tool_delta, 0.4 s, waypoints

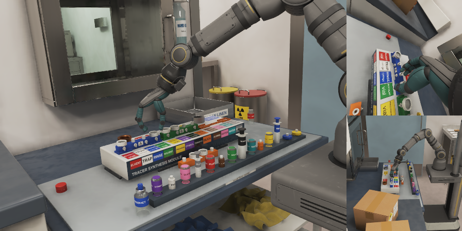R -75 240 829, 3 100 0, -99 3 12, 32, tips 12 17 105, 21 62 105, 5 62 105. Base. Camera 1145, -2 25 97, 100 7 0

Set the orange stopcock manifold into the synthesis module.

R496474500501499445501t500500500i500500500m500500500 B500500500
